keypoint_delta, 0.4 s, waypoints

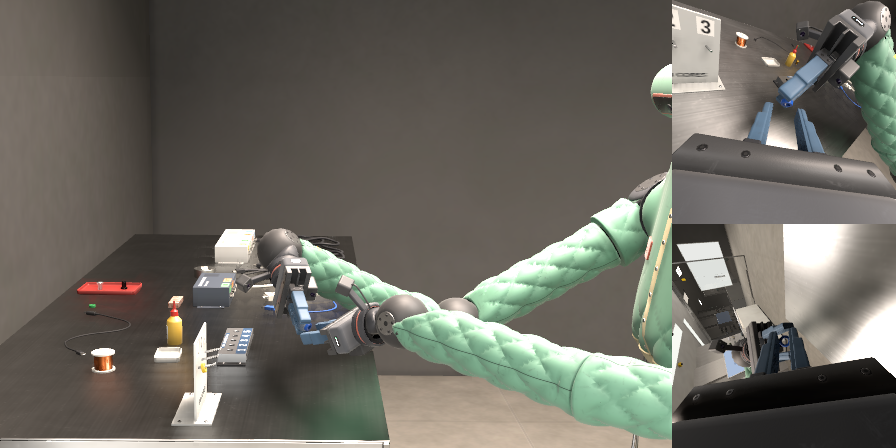R -54 428 1587, 25 47 -85, -20 88 43, 15. L -30 442 1571, -69 29 67, 63 -23 75, 32. Camera 555, 0 15 99, 100 -1 0

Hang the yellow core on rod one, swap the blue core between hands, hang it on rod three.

R501499500497514505502488493 L496496505498501500498501499
